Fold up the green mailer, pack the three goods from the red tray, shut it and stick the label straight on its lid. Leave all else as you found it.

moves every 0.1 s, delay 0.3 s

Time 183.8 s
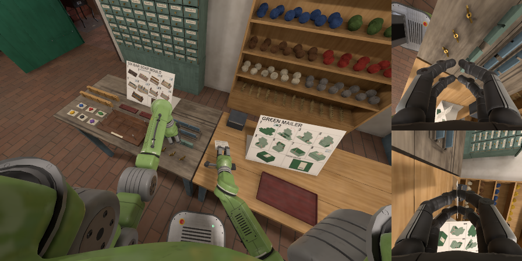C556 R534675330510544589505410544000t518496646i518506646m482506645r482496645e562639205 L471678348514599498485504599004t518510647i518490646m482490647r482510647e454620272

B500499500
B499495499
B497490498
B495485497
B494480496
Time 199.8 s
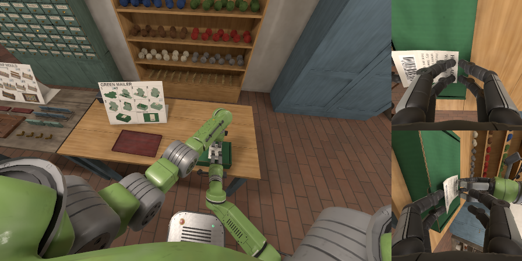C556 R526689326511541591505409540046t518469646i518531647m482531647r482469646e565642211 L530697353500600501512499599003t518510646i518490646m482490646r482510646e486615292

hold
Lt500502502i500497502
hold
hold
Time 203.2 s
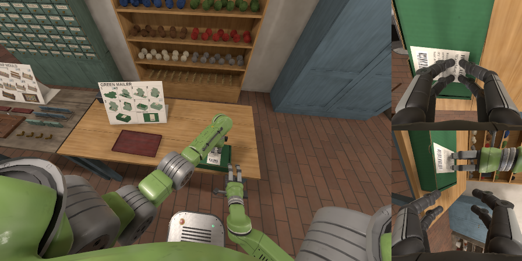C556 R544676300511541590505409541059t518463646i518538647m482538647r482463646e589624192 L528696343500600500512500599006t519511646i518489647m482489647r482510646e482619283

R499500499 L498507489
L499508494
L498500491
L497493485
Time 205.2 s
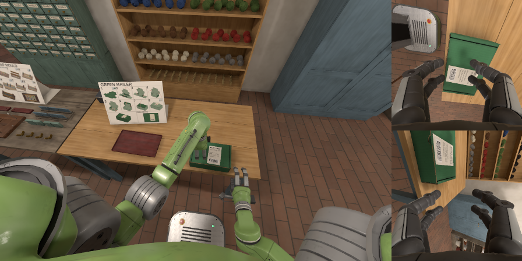C556 R548674296511541591505409540059t518463646i518538647m482538647r482463646e591620188 L503676329506600500498500600049t519533647i518467647m482468647r482533646e462619262

L472489502
L489496501
hold
hold
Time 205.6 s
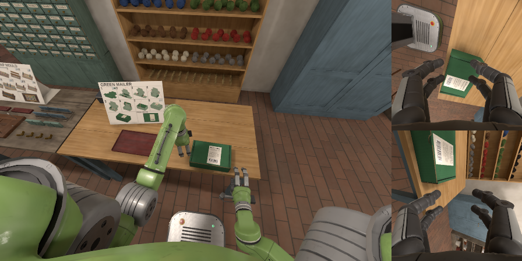C556 R548674296511541591505409541059t518463646i518538647m482538647r482463646e591620189 L483668330511599499487502599050t519533647i518467647m482467647r482533646e455618258

hold
hold
L522510500500504501500
L545519501501508502500
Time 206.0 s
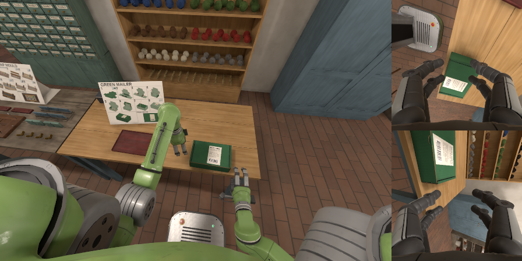C556 R548674296511541591505409541059t518463646i518538647m482538647r482463646e591620189 L480667330510599499486503599050t519533647i518467647m482467647r482533646e455618258

L554522502501510503500
L554522503501510503500
L553523502502510502500
L551523501502510502500
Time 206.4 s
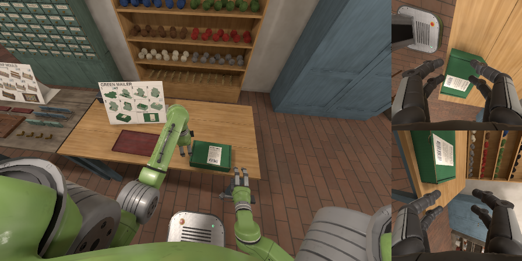C556 R548674296511541591505409540059t518463646i518538647m482538647r482463646e592620189 L490671331508600498492502600050t519533647i518467647m482467647r482533646e458620261

L545526500501508502500
L537528499501507502500
L527529498502506501500
L519528498502504501500
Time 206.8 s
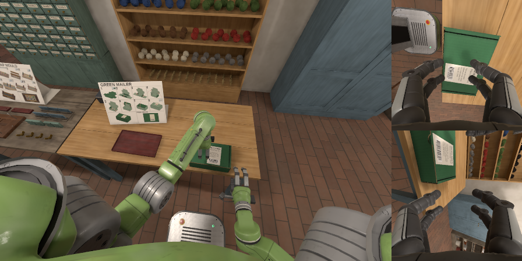C556 R548674296511541591505409541059t518463646i518538647m482538647r482463646e591620188 L509680331504600499505501600050t519533647i518467647m482467647r482533646e467622268

L510524498501502500500
L502516499
L498499499
L497483498t500504500i500497500m500497500r500504501
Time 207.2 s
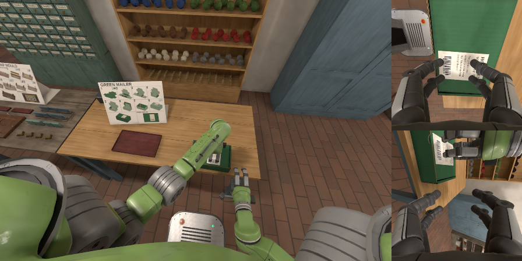C556 R548674296511541591505409541059t518463646i518538647m482538647r482463646e591620188 L525693331499600500515500599050t519533647i518467647m482467647r482533646e476624273

L496471500t500509500i500491500m500491500r500509501
L491467500499499499500t500510500i500490500m500490500r500509500
L477470499499496498500
L464474499499494498500
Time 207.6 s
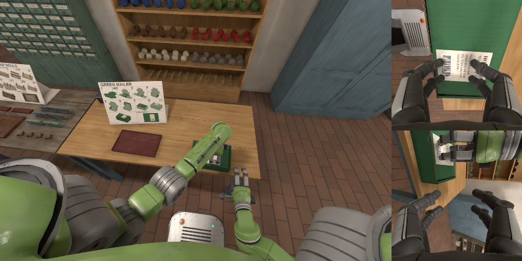C556 R548674296511541591505409541059t518463646i518538647m482538647r482463646e591620189 L526695331500600500516500599050t519533647i518467647m482467647r482533646e476624272

L455478498499494498500
L452479498499494497500
L452479498499493497500
L452479499498493497500
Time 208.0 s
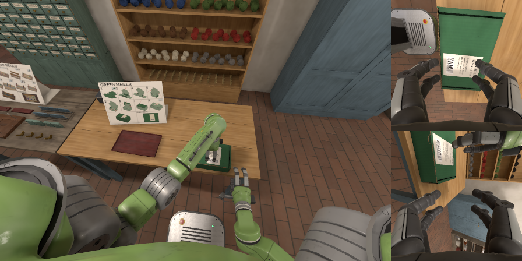C556 R548674296511541591505409541059t518463646i518538647m482538647r482463646e591620188 L517681331503600500511500599070t519543646i518457647m482457647r482542646e470621269

L452480499498493497500
L456482499499494498500
L472488499499496499500
hold
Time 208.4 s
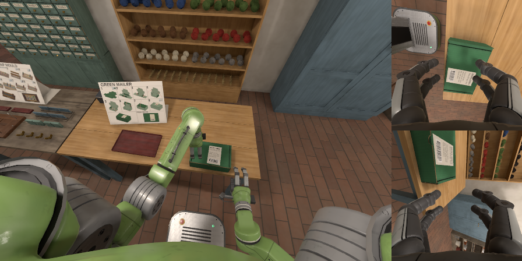C556 R548674296511541591505409540059t518463646i518538647m482538647r482463646e591620189 L500673331507600499502500600070t519543646i518457647m482457647r482543646e460620262

L498500500
hold
hold
hold
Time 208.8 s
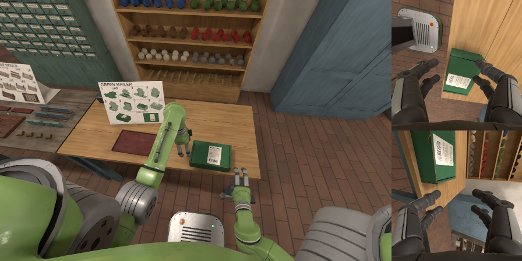C556 R548674296511541591505409540059t518463646i518538647m482538647r482463646e592620189 L486667330511599499495502600070t519543646i518457647m482457647r482543646e456618259

hold
hold
hold
hold
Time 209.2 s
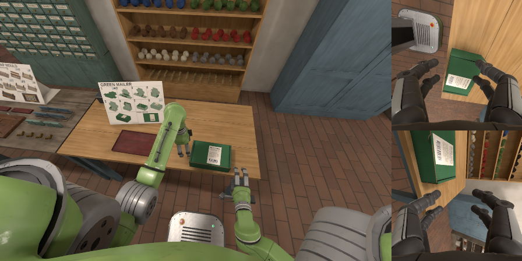C556 R548674296511541591505409541059t518463646i518538647m482538647r482463646e591620188 L485667330510599498495502600070t519543646i518457647m482457647r482543646e456618259

hold
hold
hold
hold
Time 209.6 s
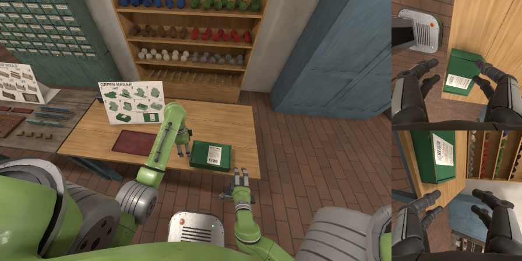C556 R548674296511541591505409540059t518463646i518538647m482538647r482463646e591620189 L485667330510599498495502600070t519543646i518457647m482457647r482543646e456618259

hold
hold
hold
hold
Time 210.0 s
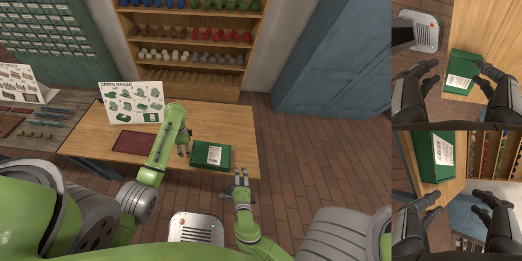C556 R548674296511541591505409540059t518463646i518538647m482538647r482463646e591620189 L485667330510599498495502600070t519543646i518457647m482457647r482543646e456618259

done
